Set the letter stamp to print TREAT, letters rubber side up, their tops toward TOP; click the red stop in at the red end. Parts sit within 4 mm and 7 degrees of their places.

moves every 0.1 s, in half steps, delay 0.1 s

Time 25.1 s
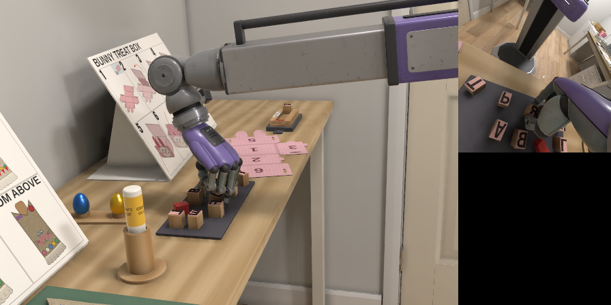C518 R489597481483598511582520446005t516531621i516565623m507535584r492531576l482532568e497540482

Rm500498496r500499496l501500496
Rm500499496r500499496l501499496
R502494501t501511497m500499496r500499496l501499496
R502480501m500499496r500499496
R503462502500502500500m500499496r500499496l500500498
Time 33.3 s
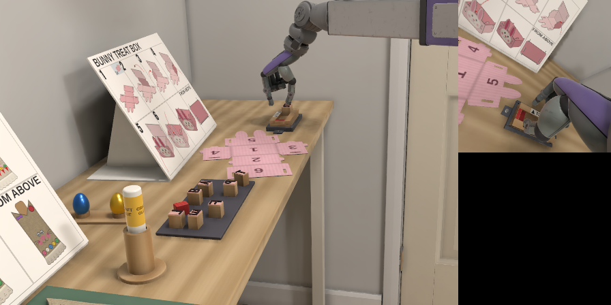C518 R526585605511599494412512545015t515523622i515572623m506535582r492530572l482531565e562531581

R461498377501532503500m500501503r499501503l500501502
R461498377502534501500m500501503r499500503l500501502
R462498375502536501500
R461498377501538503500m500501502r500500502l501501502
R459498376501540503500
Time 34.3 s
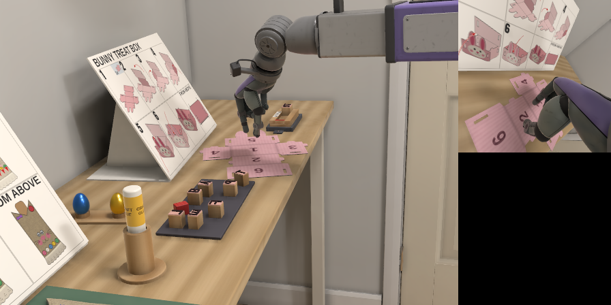C518 R505585540503600495459506591016t515523622i515572623m506536587r491531578l482532570e542532511

R460498379502540501500
R460498379502538501500
R462498380502538501500
R460498379500538500500
R458498378500536500500
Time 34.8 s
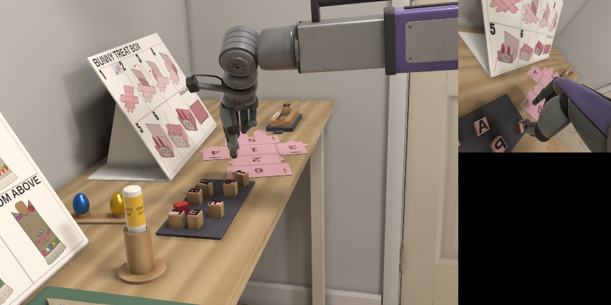C518 R495585508500600498493502600016t515523622i515572623m506536587r491531578l481532570e527532480

R459498381501534498500
R460500379501532498500
R461500382498530499500
R465500394498524499500
R469504407498520499500
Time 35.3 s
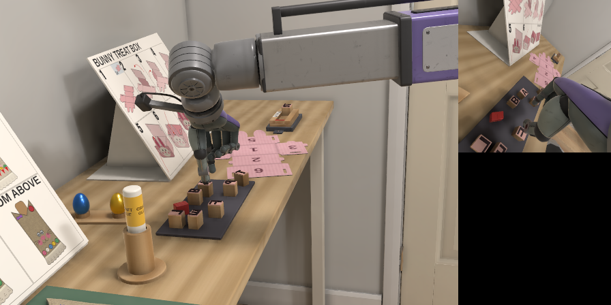C518 R485585477499600500522500598016t515523622i515572623m506536587r491531578l481532570e510533452

R476516430498516499500
R482526448498512499500
R490528471498506499500
R497522489498504499500
R501512498
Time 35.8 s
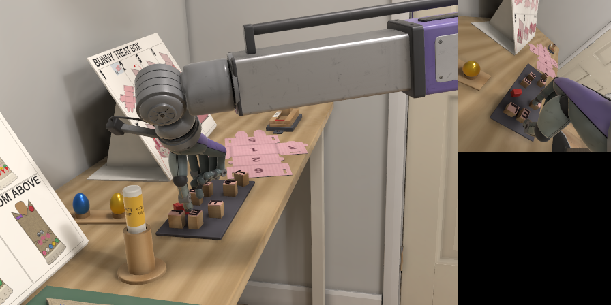C518 R480590462500600501533499595016t515523622i515572623m506536587r491531578l481532570e500537437

hold
hold
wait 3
R502498504
hold
hold
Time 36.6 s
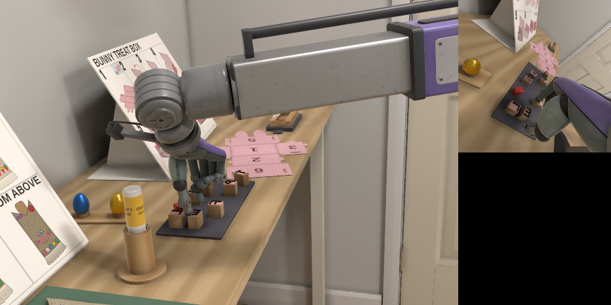C518 R480591462500600500533500594016t515523622i515572623m506536587r491531578l481532570e500539437

hold
R501510503
R501522503499498502500
R501524503
R502518501
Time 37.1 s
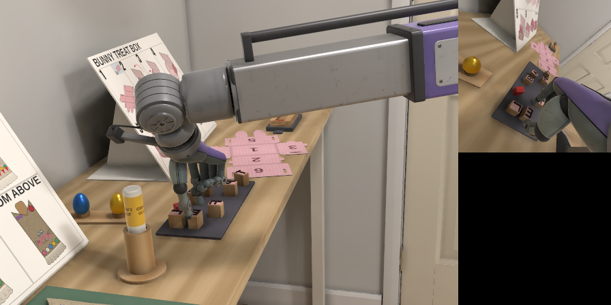C518 R480594463500600500533500595016t515523622i515572623m506536587r491531578l481532570e500541438

R502508501
R502502501
hold
hold
Rt500501500i500498500
Rt500505500i500495500
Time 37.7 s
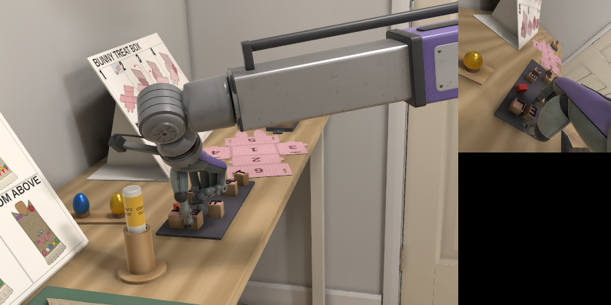C518 R480597463500600500532501595016t515523622i515572623m506536587r491531578l481532570e500543438

Ri500495500
Rt500504500i500494499
Rt500504500i501494499
Ri501497499
Rt500501499i500502500
